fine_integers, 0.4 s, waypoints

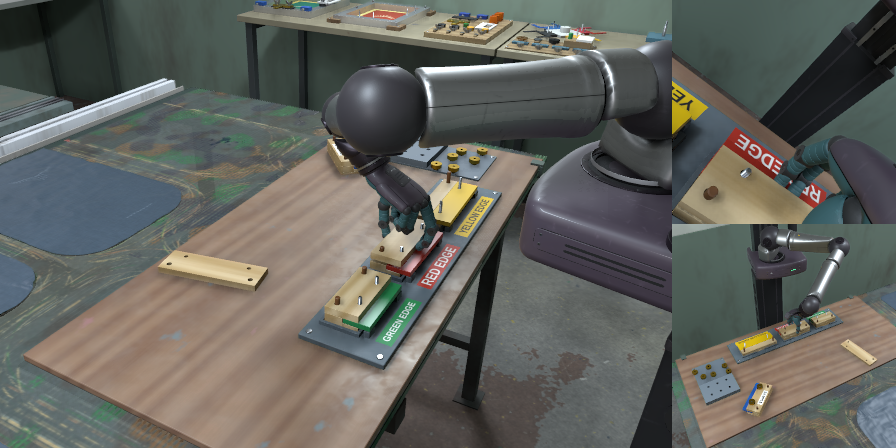R 396 15 49, -1 0 -100, -98 -19 1, 51, tips 16 13 124, 24 79 125, 6 79 125, -10 43 56, -22 41 51. Base. Camera -96 808 602, 55 -67 -50, -77 -64 1
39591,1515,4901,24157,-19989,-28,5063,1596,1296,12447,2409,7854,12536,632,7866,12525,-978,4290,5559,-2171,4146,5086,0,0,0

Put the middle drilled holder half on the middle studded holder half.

39604,1514,4543,24348,-19877,56,3627,1703,3399,12146,2300,6721,12429,597,6842,12294,-1000,4237,5618,-2096,4063,5141,-3,2,2
